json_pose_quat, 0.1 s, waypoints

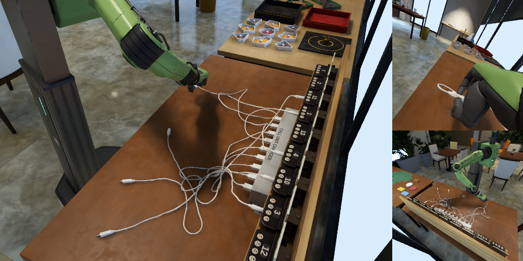R 346 -326 840, 18 26 -95, 94 25 24, 0, tips 17 36 105, 19 56 107, 6 45 63, -10 43 56. Base. Camera -367 -1137 1536, 50 57 -65, 75 -66 1
{"arm": {"position": [0.346, -0.326, 0.840], "rotation": [0.007, -0.592, -0.791, -0.157], "gripper": 0.000, "thumb": [0.017, 0.036, 0.105], "index": [0.019, 0.056, 0.107], "middle": [0.006, 0.045, 0.063], "ring": [-0.010, 0.043, 0.056]}, "base": [0.000, 0.000, 0.000]}

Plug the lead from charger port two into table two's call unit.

{"arm": {"position": [0.341, -0.335, 0.839], "rotation": [0.025, -0.567, -0.807, -0.163], "thumb": [0.020, 0.053, 0.095], "index": [0.022, 0.040, 0.097], "ring": [-0.010, 0.042, 0.056]}}
